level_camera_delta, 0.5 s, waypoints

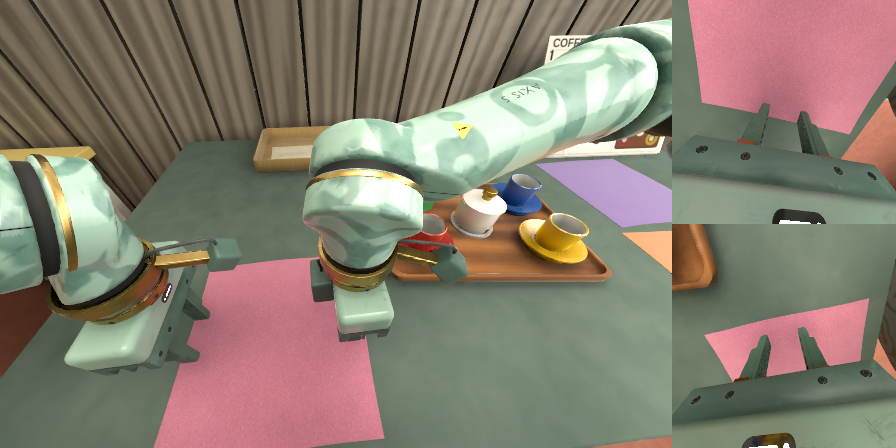R 20 304 124, 0 100 -1, 12 -1 -99, 40. L -184 304 100, 0 100 2, 13 2 -99, 40. Base. Head -6 46. Camera 342, 0 72 70, 100 0 0

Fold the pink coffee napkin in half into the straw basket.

R498524500500499500500 L501523501500501499500 B500500500 E500500
